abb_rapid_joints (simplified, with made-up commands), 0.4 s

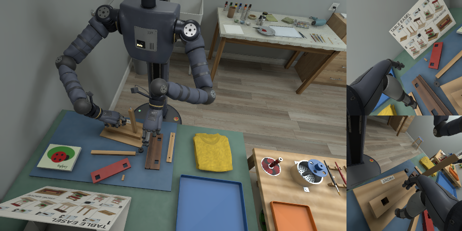R joints 57 32 -70 84 98 -76 -74, 478 -80 112, -1 0 -100, -44 90 0, 66, tips 14 6 124, 24 87 125, 6 87 125, -10 40 66, -22 39 59. L joints 44 30 -39 112 28 -98 44, 557 152 243, 0 0 -100, -100 0 0, 96, tips 15 12 123, 23 -106 124, 6 -106 125, -10 -40 66, -21 -39 59. Torso joints 722. Base. Camera 942 306 922, -60 -8 -80, -22 97 6
T_ROB_R: MoveAbsJ [56.6,31.8,-70.0,83.7,97.6,-76.0,-73.8], v10, fine, tool0;
T_ROB_R: g_MoveTo 66.1;
T_ROB_R: Set_thumb [14.4,6.1,124.0];
T_ROB_R: Set_index [23.6,87.2,125.4];
T_ROB_R: Set_middle [6.3,87.2,124.9];
T_ROB_R: Set_ring [-9.7,40.0,65.8];
T_ROB_R: Set_little [-21.6,39.1,59.3];
T_ROB_L: MoveAbsJ [44.0,29.6,-39.0,112.5,27.5,-97.7,44.5], v10, fine, tool0;
T_ROB_L: g_MoveTo 96.0;
T_ROB_L: Set_thumb [15.2,12.3,123.0];
T_ROB_L: Set_index [23.2,-105.6,124.3];
T_ROB_L: Set_middle [6.0,-106.2,125.3];
T_ROB_L: Set_ring [-10.0,-40.1,66.5];
T_ROB_L: Set_little [-21.0,-38.6,59.3];
Set_torso [721.6];
Set_base [0.0,0.0,0.0];

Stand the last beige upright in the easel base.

T_ROB_R: MoveAbsJ [54.8,33.3,-68.2,85.0,92.6,-66.6,-59.1], v80, fine, tool0;
T_ROB_R: g_MoveTo 66.0;
T_ROB_R: Set_thumb [14.0,5.5,124.0];
T_ROB_R: Set_index [23.5,86.9,125.4];
T_ROB_R: Set_middle [6.3,87.4,124.9];
T_ROB_R: Set_ring [-9.7,39.9,65.7];
T_ROB_R: Set_little [-21.2,39.0,58.8];
T_ROB_L: Set_thumb [15.1,12.0,123.1];
T_ROB_L: Set_index [22.6,-105.7,124.2];
T_ROB_L: Set_middle [5.5,-106.2,125.3];
T_ROB_L: Set_ring [-10.1,-40.5,66.1];
T_ROB_L: Set_little [-20.7,-38.6,59.3];
Set_base [0.1,0.0,0.0];
